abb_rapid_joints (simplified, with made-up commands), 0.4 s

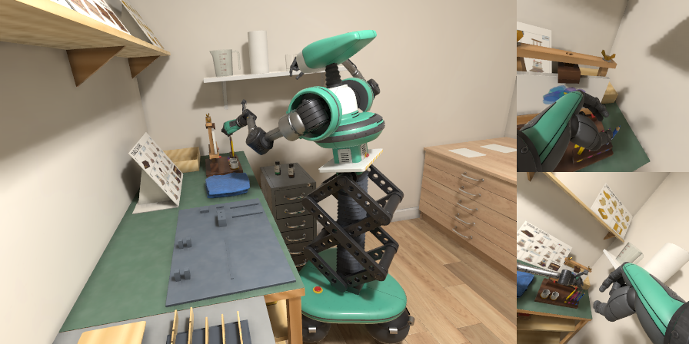R joints -10 86 78 136 104 -71 28, 364 -223 1244, 45 22 -87, 78 37 50, 9, tips 15 29 125, 15 64 126, 7 43 74, -10 40 66, -22 39 60. L joints 71 -1 -55 63 1 -61 118, 734 -99 957, 54 -60 -59, -75 -67 -1, 24, tips 15 -27 124, 23 -66 126, 6 -66 126, -10 -41 66, -21 -39 60. Torso joints 211. Base. Camera -416 1211 1315, 56 -75 -34, -82 -57 -8
T_ROB_R: MoveAbsJ [-10.0,86.2,78.4,135.6,103.7,-70.8,28.0], v10, fine, tool0;
T_ROB_R: g_MoveTo 8.9;
T_ROB_R: Set_thumb [15.0,29.5,124.5];
T_ROB_R: Set_index [15.4,63.8,125.5];
T_ROB_R: Set_middle [6.7,43.1,74.1];
T_ROB_R: Set_ring [-9.7,40.2,65.8];
T_ROB_R: Set_little [-21.6,39.2,59.6];
T_ROB_L: MoveAbsJ [70.6,-1.5,-55.1,63.4,1.0,-60.5,118.0], v10, fine, tool0;
T_ROB_L: g_MoveTo 24.3;
T_ROB_L: Set_thumb [14.9,-27.1,124.4];
T_ROB_L: Set_index [23.4,-66.4,125.9];
T_ROB_L: Set_middle [6.4,-66.3,125.6];
T_ROB_L: Set_ring [-10.2,-40.5,66.3];
T_ROB_L: Set_little [-21.4,-39.2,59.6];
Set_torso [210.7];
Set_base [0.0,0.0,0.0];

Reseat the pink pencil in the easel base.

T_ROB_R: MoveAbsJ [-10.1,86.1,78.4,135.6,103.7,-70.8,28.0], v10, fine, tool0;
T_ROB_R: Set_thumb [14.9,29.3,124.5];
T_ROB_R: Set_index [15.1,64.0,125.8];
T_ROB_R: Set_middle [6.6,43.0,74.1];
T_ROB_R: Set_ring [-10.5,39.9,65.8];
T_ROB_R: Set_little [-21.3,38.5,59.6];
T_ROB_L: MoveAbsJ [71.0,-1.2,-58.7,60.3,1.7,-56.6,121.4], v60, fine, tool0;
T_ROB_L: g_MoveTo 24.2;
T_ROB_L: Set_thumb [14.9,-26.9,124.4];
T_ROB_L: Set_ring [-10.2,-40.6,66.3];
T_ROB_L: Set_little [-20.6,-38.8,59.6];
Set_base [0.0,0.1,0.0];
